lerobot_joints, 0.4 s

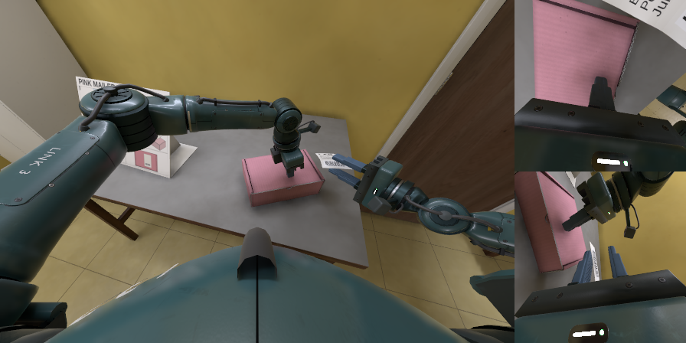R joints 46 89 -79 136 -66 -18 49, 418 -205 1025, 78 61 -15, 17 4 99, 30. L joints 90 2 -100 77 93 -68 -2, 468 -104 937, 5 -20 -98, -97 -23 0, 0. Torso joints 415. Base. Head 0 48. Camera 108 0 1341, 67 0 -74, 0 -100 0
{"right_j1.pos": 46.1, "right_j2.pos": 88.6, "right_j3.pos": -78.9, "right_j4.pos": 135.8, "right_j5.pos": -66.3, "right_j6.pos": -18.4, "right_j7.pos": 48.8, "right_grip.pos": 27, "left_j1.pos": 90.3, "left_j2.pos": 1.9, "left_j3.pos": -99.7, "left_j4.pos": 76.9, "left_j5.pos": 92.7, "left_j6.pos": -68.4, "left_j7.pos": -2.2, "left_grip.pos": 0, "t1.pos": 415.1, "forward.pos": 0.0, "left.pos": 0.0, "turn_left.pos": 0.0, "pan.pos": 0.0, "tilt.pos": 47.9}

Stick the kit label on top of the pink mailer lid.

{"right_j1.pos": 46.2, "right_j2.pos": 88.6, "right_j3.pos": -78.8, "right_j4.pos": 135.8, "right_j5.pos": -66.0, "right_j6.pos": -18.2, "right_j7.pos": 48.8, "right_grip.pos": 27, "left_j1.pos": 90.1, "left_j2.pos": 1.5, "left_j3.pos": -101.5, "left_j4.pos": 77.1, "left_j5.pos": 93.0, "left_j6.pos": -66.6, "left_j7.pos": -1.7, "left_grip.pos": 0, "t1.pos": 414.1, "forward.pos": 0.0, "left.pos": 0.0, "turn_left.pos": 0.0, "pan.pos": 0.0, "tilt.pos": 47.9}
